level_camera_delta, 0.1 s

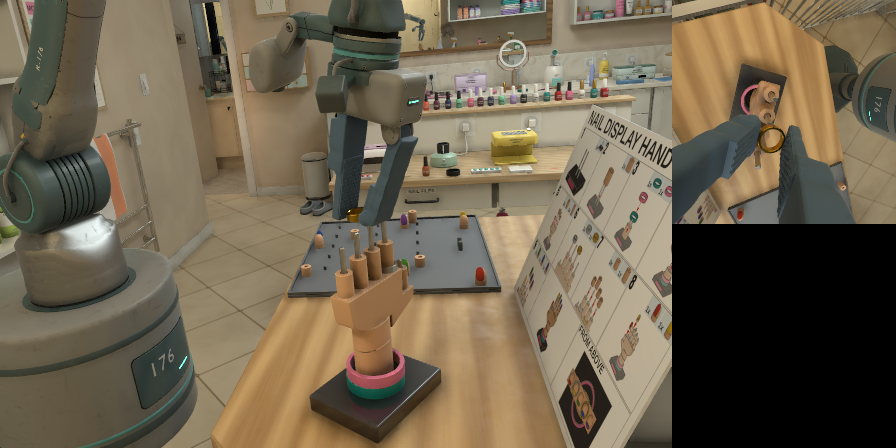R -2 172 551, -18 98 10, -73 -20 65, 23. Camera 1291, -3 33 95, 100 10 0

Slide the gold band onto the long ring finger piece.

R497522495496499505497
